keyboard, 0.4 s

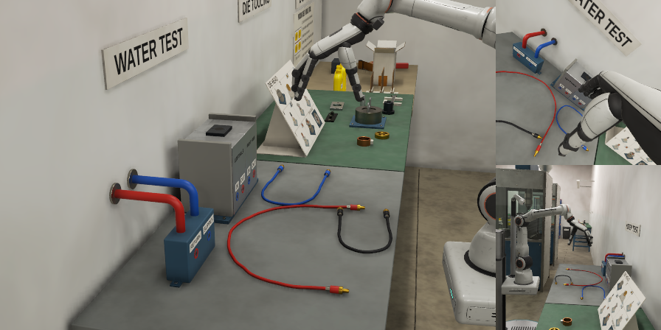R 211 429 1662, 0 100 0, -99 0 17, 136, tips 21 -16 175, 30 148 177, 6 149 178, -18 150 173, -40 147 146. Base. Camera 777, -1 35 94, 100 2 0

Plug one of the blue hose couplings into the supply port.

> f33 w1
